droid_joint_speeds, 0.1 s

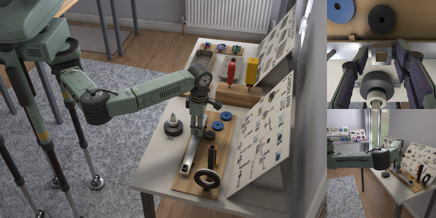R joints 58 99 -88 92 -81 92 44, 762 -111 54, 0 0 -100, -17 -99 0, 44. Torso joints 589. Base. Camera 810 -1052 975, -14 74 -66, 99 14 -5

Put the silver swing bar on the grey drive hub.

[0.00, 0.00, 0.00, 0.00, 0.00, 0.00, 0.00, 0.63, 0.000, 0.000, 0.000, 0.00]
